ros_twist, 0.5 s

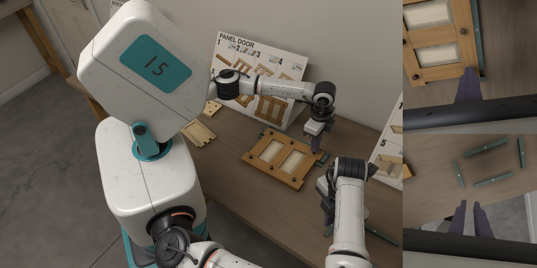R 442 -250 137, 1 0 -100, 4 -100 0, 18. L 598 54 53, 0 0 -100, 88 48 0, 0. Base. Camera 92 -547 994, 13 67 -73, 93 -34 -15

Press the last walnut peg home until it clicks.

right_twist: {linear: {x: 0.000, y: 0.000, z: 0.000}, angular: {x: 0.00, y: 0.00, z: 0.00}}
right_gripper: {position: 0.018}
left_twist: {linear: {x: -0.002, y: 0.000, z: -0.025}, angular: {x: 0.00, y: 0.00, z: 0.00}}
left_gripper: {position: 0.000}
cmd_vel: {linear: {x: 0.000, y: 0.000}, angular: {z: 0.000}}
